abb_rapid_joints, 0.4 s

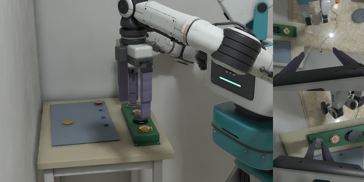R joints -53 68 76 128 -87 115 -126, 239 -467 861, 0 0 -100, 57 82 0, 26. L joints 117 6 -88 73 -65 102 -109, 440 -16 1013, 0 0 -100, 0 100 0, 128. Torso joints 233. Base. Camera 902 1015 1414, -39 -87 -31, -91 42 -1
T_ROB_R: MoveAbsJ [-52.9,68.1,75.9,128.5,-87.4,114.6,-126.2], vmax, fine, tool0;
T_ROB_R: g_MoveTo 26.2;
T_ROB_L: MoveAbsJ [117.1,5.9,-87.7,73.1,-65.2,102.2,-109.4], vmax, fine, tool0;
T_ROB_L: g_MoveTo 128.0;
Set_torso [233.4];
Set_base [0.0,0.0,0.0];

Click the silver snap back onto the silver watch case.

T_ROB_R: MoveAbsJ [-53.1,67.6,75.0,128.7,-88.2,113.7,-126.5], vmax, fine, tool0;
